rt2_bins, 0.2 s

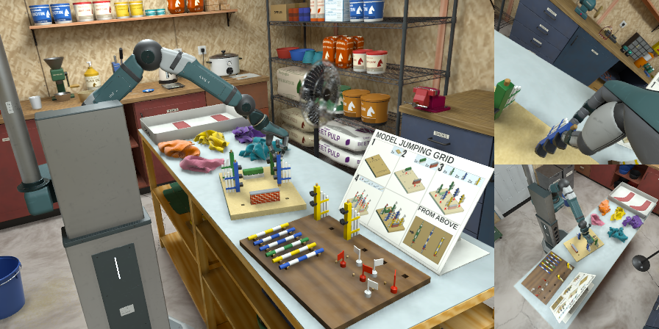R -117 -645 151, 2 -2 -100, -33 -95 1, 2, tips 16 33 124, 16 57 126, 7 45 63. Base. Camera -1350 50 684, 84 -39 -37, -44 -90 -7

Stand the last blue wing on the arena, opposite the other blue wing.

0 128 129 121 127 126 127 255 128 128 128 128 128 128 128 129 127 128 128 128
